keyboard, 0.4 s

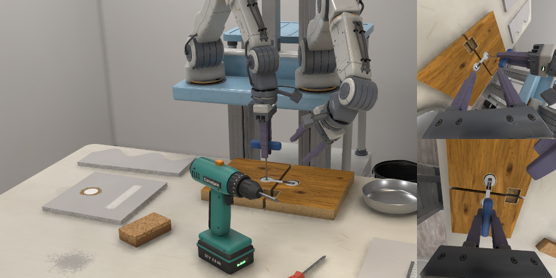R 124 571 1461, 1 100 0, -37 0 -93, 17. L 202 530 1367, -41 71 58, -41 -71 57, 50. Camera 679, -2 34 94, 100 5 0

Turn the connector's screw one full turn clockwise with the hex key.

R> e28 x17
